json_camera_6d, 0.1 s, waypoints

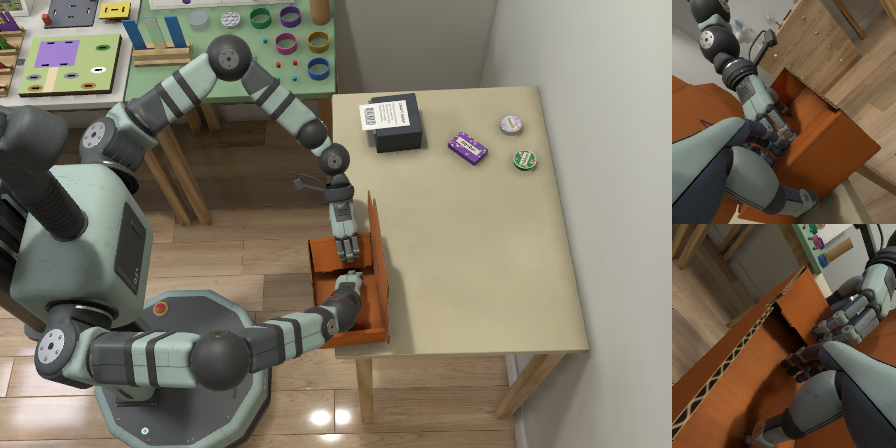R 30 169 1427, 19 47 86, 5 -88 47, 70, tips 12 -2 105, 17 81 106, 4 81 105, -11 81 102. L 15 50 1451, 10 63 77, -16 -75 64, 52, tips 12 -7 105, 18 -71 105, 3 -73 105, -11 -68 102. Base. Camera 2155, -5 -47 -88
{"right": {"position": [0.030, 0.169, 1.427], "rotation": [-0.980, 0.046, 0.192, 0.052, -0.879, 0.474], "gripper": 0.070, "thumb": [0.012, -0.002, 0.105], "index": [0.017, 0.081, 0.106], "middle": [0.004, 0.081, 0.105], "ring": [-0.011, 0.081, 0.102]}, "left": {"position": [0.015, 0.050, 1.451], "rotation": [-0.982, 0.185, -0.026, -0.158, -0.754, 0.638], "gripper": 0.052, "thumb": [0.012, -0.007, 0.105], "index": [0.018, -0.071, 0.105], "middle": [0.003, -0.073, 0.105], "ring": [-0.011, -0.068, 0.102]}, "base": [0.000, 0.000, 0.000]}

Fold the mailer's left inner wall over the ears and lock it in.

{"right": {"position": [0.027, 0.174, 1.435], "rotation": [-0.983, 0.051, 0.179, 0.046, -0.864, 0.502], "gripper": 0.070, "thumb": [0.013, -0.002, 0.104], "index": [0.021, 0.078, 0.105], "middle": [0.003, 0.082, 0.106], "ring": [-0.010, 0.081, 0.102]}, "left": {"position": [0.013, 0.052, 1.465], "rotation": [-0.995, 0.096, 0.016, -0.075, -0.864, 0.498], "gripper": 0.037, "thumb": [0.013, -0.018, 0.104], "index": [0.018, -0.064, 0.105], "middle": [0.003, -0.067, 0.105], "ring": [-0.011, -0.068, 0.102]}, "base": [0.000, 0.000, 0.001]}
